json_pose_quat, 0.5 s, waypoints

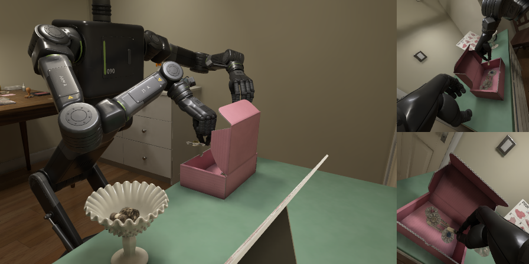R 454 -34 915, 8 0 -100, 100 4 8, 0, tips 15 39 125, 16 55 126, 6 44 67, -10 41 60, -21 41 54. L 436 234 982, 19 -24 -95, -60 74 -31, 40, tips 15 -19 124, 21 -75 125, 4 -74 125, -12 -75 122, -28 -77 109. Base. Camera 883 -808 1209, -48 83 -29, 86 51 3
{"right": {"position": [0.454, -0.034, 0.915], "rotation": [0.029, 0.691, 0.721, 0.029], "gripper": 0.000, "thumb": [0.015, 0.039, 0.125], "index": [0.016, 0.055, 0.126], "middle": [0.006, 0.044, 0.067], "ring": [-0.010, 0.041, 0.060], "little": [-0.021, 0.041, 0.054]}, "left": {"position": [0.436, 0.234, 0.982], "rotation": [0.053, -0.329, 0.932, -0.146], "gripper": 0.040, "thumb": [0.015, -0.019, 0.124], "index": [0.021, -0.075, 0.125], "middle": [0.004, -0.074, 0.125], "ring": [-0.012, -0.075, 0.122], "little": [-0.028, -0.077, 0.109]}, "base": [0.000, 0.000, 0.000]}

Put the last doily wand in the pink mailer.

{"right": {"position": [0.468, 0.040, 0.862], "rotation": [0.007, 0.712, 0.703, 0.008], "thumb": [0.018, 0.050, 0.121], "index": [0.018, 0.043, 0.122], "middle": [0.006, 0.045, 0.065], "ring": [-0.011, 0.042, 0.058], "little": [-0.021, 0.042, 0.052]}, "left": {"position": [0.437, 0.234, 0.981], "thumb": [0.014, -0.019, 0.124], "index": [0.021, -0.074, 0.125]}}
